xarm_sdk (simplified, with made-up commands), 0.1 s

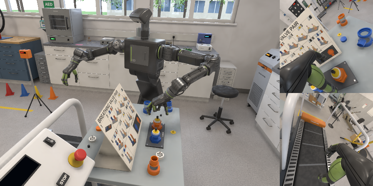R 454 -363 181, 1 3 -100, 99 -15 1, 64, tips 15 7 124, 24 86 126, 6 86 125, -10 41 66, -22 39 59. L 411 314 120, 0 1 -100, -41 91 1, 92, tips 16 10 124, 23 -101 126, 6 -94 126, -10 -41 62, -21 -40 57. Base. Camera 1289 674 692, -79 -44 -43, -50 87 3
right.set_servo_cartesian([454.3, -363.0, 180.9, 179.4, -1.8, 81.3])
right.set_gripper_position(565)
right.move_thumb(14.9, 7.2, 124.3)
right.move_index(23.9, 85.9, 125.6)
right.move_middle(5.9, 85.9, 125.3)
right.move_ring(-10.2, 40.6, 65.6)
right.move_little(-21.7, 39.5, 59.1)
left.set_servo_cartesian([411.5, 314.3, 120.4, 179.6, -0.1, -155.8])
left.set_gripper_position(816)
left.move_thumb(15.5, 9.5, 123.7)
left.move_index(23.0, -101.0, 125.8)
left.move_middle(5.9, -94.3, 126.0)
left.move_ring(-9.6, -40.6, 62.1)
left.move_little(-21.5, -39.6, 56.8)
base.move(0.0, 0.0, 0.0)

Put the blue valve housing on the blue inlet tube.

right.set_servo_cartesian([454.4, -363.2, 180.7, 179.5, -1.9, 81.3])
right.set_gripper_position(564)
right.move_thumb(15.0, 7.2, 124.3)
right.move_index(23.9, 86.1, 125.6)
right.move_middle(5.9, 86.1, 125.3)
right.move_ring(-10.3, 40.6, 65.2)
right.move_little(-21.5, 39.5, 59.1)
left.set_servo_cartesian([411.6, 314.2, 120.4, 179.6, -0.1, -155.8])
left.set_gripper_position(850)
left.move_thumb(16.0, 12.7, 123.0)
left.move_index(23.7, -107.0, 124.0)
left.move_middle(6.7, -106.6, 124.8)
left.move_ring(-9.7, -40.6, 64.0)
left.move_little(-21.4, -39.2, 58.9)
base.move(0.1, -0.2, 0.0)
